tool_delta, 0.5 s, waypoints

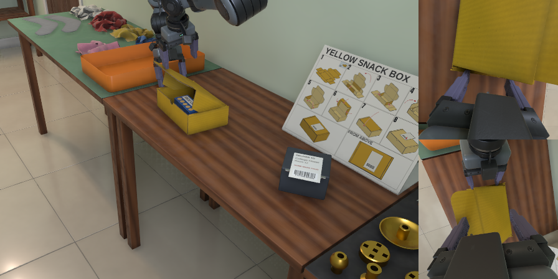R -78 463 1260, 3 95 32, 84 -19 50, 94. L -110 588 1360, 19 93 -31, -86 0 -51, 80. Base. Camera 666, 2 52 85, 100 -4 0

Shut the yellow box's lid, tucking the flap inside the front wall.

R478446575486500496501 L496500509500497500501 B500500500
